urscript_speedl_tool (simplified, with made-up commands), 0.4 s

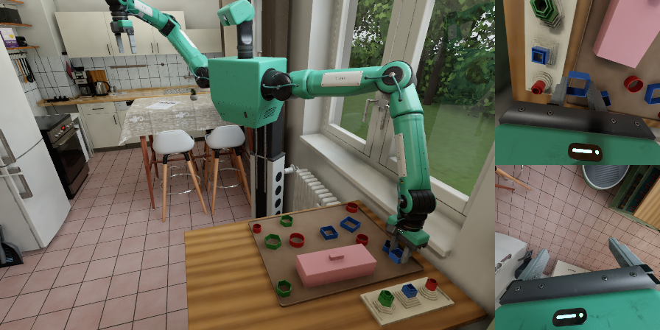R -555 48 1290, 0 100 0, 75 0 -66, 110. L 475 644 608, 0 100 1, -32 -1 95, 35. Base. Camera 757, -1 45 89, 100 2 0

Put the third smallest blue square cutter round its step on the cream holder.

right: speedl(in_tool([-0.001, 0.003, -0.001, 0.00, 0.00, 0.00]), a=5)
right: rq_move(0)
left: speedl(in_tool([0.049, -0.179, 0.015, 0.00, -0.02, 0.19]), a=5)
left: rq_move(187)
set_base([0.000, 0.000, 0.000])
